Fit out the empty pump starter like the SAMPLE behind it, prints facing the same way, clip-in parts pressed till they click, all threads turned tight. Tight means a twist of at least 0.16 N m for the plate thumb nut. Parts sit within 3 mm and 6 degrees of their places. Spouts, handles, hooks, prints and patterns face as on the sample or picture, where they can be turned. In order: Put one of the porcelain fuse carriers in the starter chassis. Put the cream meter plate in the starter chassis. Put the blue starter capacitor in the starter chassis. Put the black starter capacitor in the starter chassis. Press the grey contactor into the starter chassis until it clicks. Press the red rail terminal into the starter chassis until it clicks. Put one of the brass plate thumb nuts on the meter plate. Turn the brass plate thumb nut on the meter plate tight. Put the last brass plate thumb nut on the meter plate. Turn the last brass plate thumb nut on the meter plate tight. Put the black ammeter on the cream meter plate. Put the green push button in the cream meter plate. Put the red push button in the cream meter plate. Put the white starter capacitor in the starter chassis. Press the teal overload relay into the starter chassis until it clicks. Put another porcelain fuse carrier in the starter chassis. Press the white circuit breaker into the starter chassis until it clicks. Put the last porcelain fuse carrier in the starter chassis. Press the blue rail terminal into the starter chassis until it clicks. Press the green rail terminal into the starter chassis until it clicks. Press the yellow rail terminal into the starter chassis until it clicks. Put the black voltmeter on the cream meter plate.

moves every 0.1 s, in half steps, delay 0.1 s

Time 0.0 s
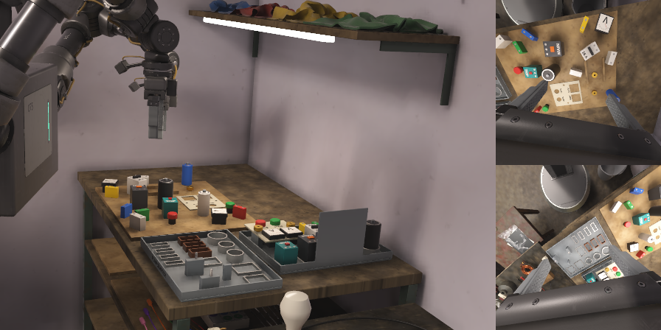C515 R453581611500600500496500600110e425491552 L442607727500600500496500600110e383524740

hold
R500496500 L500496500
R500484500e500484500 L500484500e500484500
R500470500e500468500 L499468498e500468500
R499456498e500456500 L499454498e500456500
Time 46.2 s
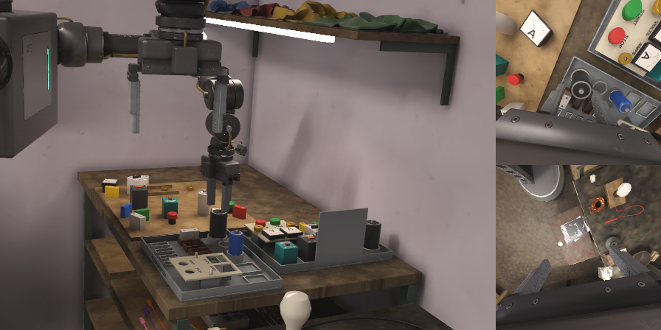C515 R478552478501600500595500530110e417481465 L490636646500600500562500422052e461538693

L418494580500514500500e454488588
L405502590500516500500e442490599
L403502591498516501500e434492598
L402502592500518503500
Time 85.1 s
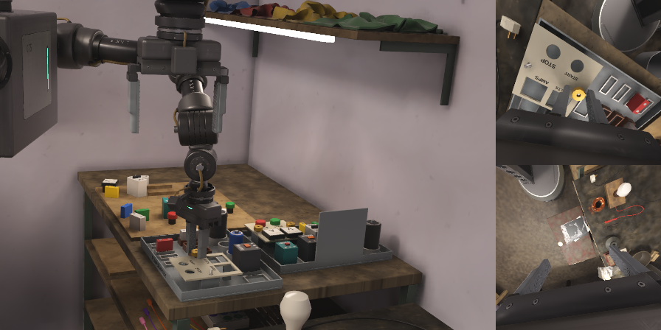C515 R478552478501600500595499530110e417481465 L481647593500600500434500575031e466541640

L500500500500378500500
L500500500500378500500
L500500500500380500500
L500500500502380499500
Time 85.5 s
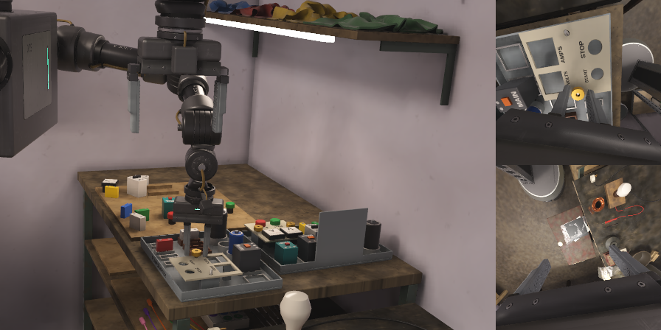C515 R478552478501600500595499530110e417481465 L481647593500600500401499488031e466548644

L500500500502378499500
L498500501500378500500e499518506
L500500500500376500500
L500500500500376500500e500500500
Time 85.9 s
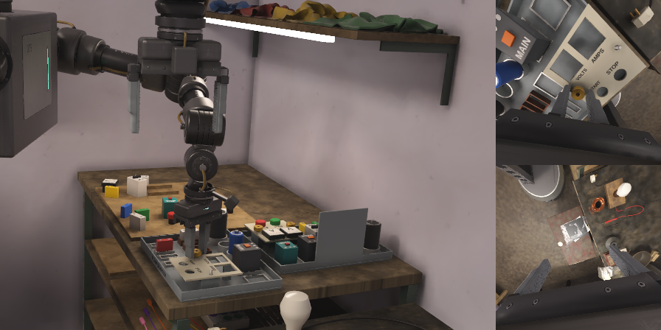C515 R478552478501600500595499530110e417481465 L481647593500600500444500417031e466554646

L500500500500378500500e500492500
L500498500500380500500e502494496
L498500501501380502500e500500497
L498500501501378502500e500500497
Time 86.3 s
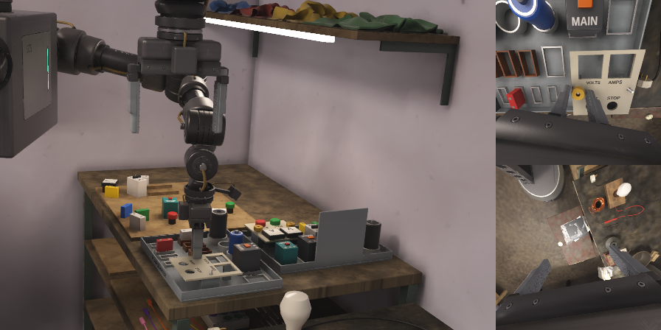C515 R478552478501600500595499530110e417481465 L481647593500600500527500404031e466554646

L500500500500378500500e500500500
L500500500500380500500e500502500
L500500500500378500500e500502500
L500500500500376500500e500502500
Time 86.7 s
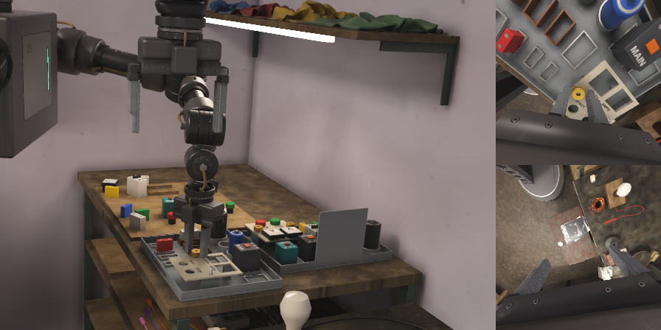C515 R478552478501600500595499530110e417481465 L481647593499600500590500457031e466554646

L500500500500378500500e500498500
L500500500500380500500e500498500
L498500501501380502500e500498497
L498500501501378502500e498508501
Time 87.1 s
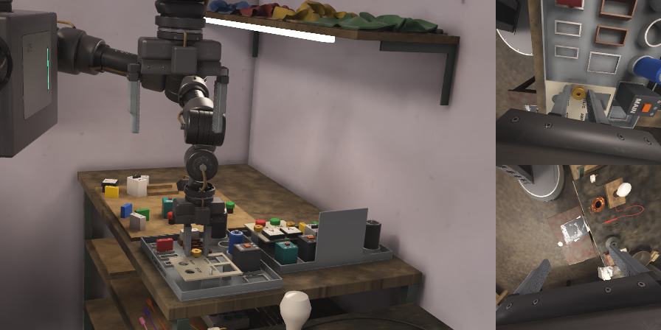C515 R478552478501600500595499530110e417481465 L481648593500600500592500540031e466554646

L501498502500378500500e502500499
L500500500500386500500
L500498500500426500500
L498500501500468500500
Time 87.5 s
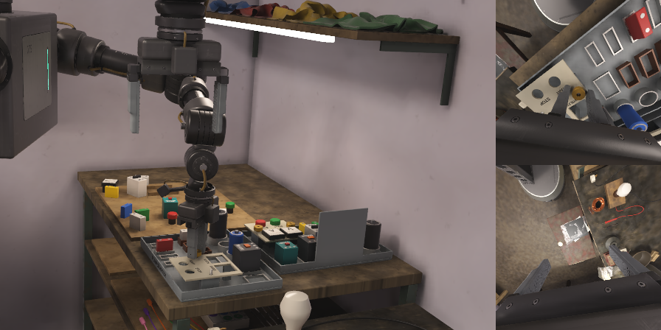C515 R478552478501600500595499530110e417481465 L481647593500600500534500594031e466555647

hold
L500500500500500500500
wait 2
L500500500500548500488e503482490
L500500500500596500500
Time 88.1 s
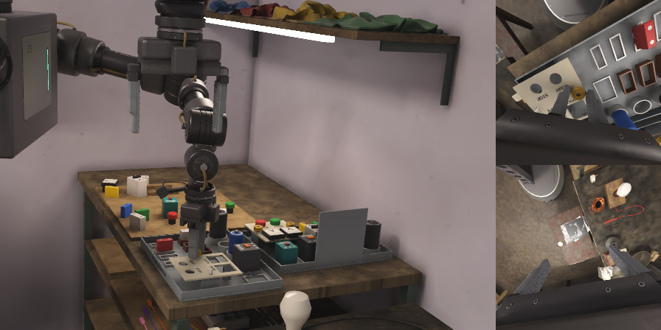C515 R478552478501600500595499530110e417481465 L481647593500600500528500596031e466556647

L498500501500620500500
L497500500500620500500e502468489
L498500501500622500500
L498500501500618500500
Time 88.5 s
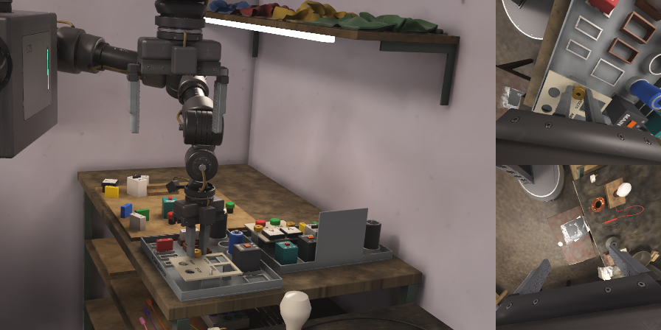C515 R478552478501600500595499530110e417481465 L481647593500600500585500552023e466550645

L498500501500590500500
L498500501500560500500e500478490
L498500501500544500500
L498500501500542500500
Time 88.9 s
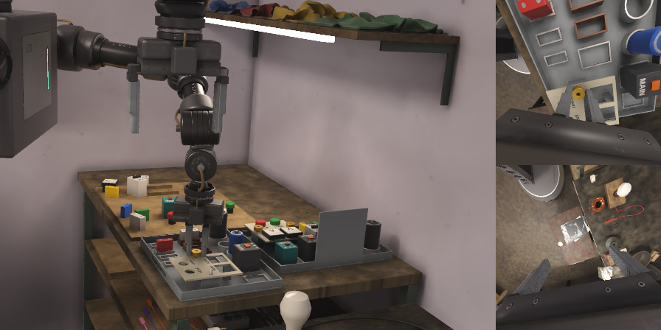C515 R478552478501600500595499530110e417481465 L481647593500600500600500490023e466545643

L498500501500540500500
L498500501500544500500
L500500500500572500500
Re500498500 L500500500500600500500e500490493
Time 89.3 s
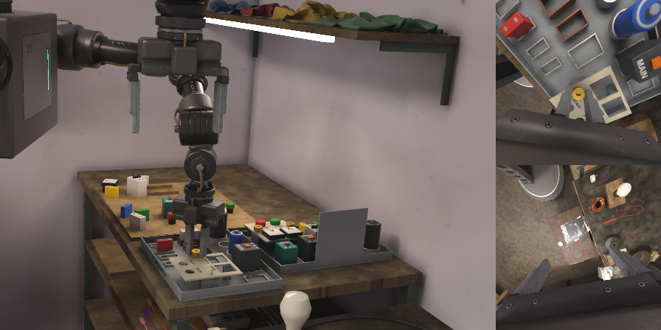C515 R478552478501600500595499530110e417481465 L481647593500600500592500461023e466542641

Re500498500 L500500500500618500500e499498498
L500500500500622500500e500502500
L500500500500622500500e500498497
L500500500500622500500e500498497
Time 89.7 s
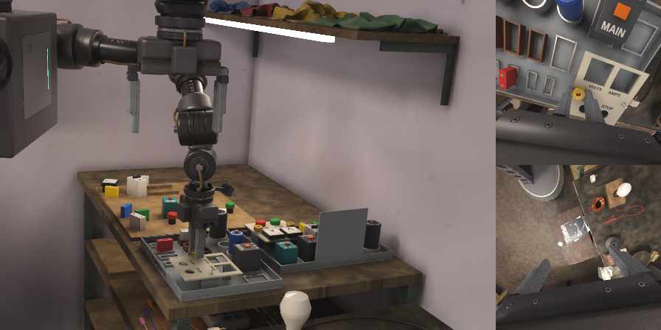C515 R478552478501600500595499530110e417481465 L481648593500600500540500408023e466541640

Re501500502 L500500500500620500500e500502503
L500500500500622500500e501504502
L500500500498620501500e501500502
L500500500498622501500e501500502
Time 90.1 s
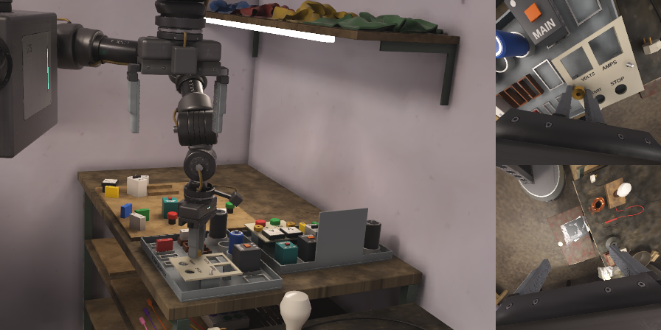C515 R478552478501600500595500530110e417481465 L481648593500600500467500406023e466541640

L499500498500624500500e500504500
Re499500498 L499500498500622500500e500502500
L499500498498620501500e500496497
Re500500500 L499500498498622501500e500500500
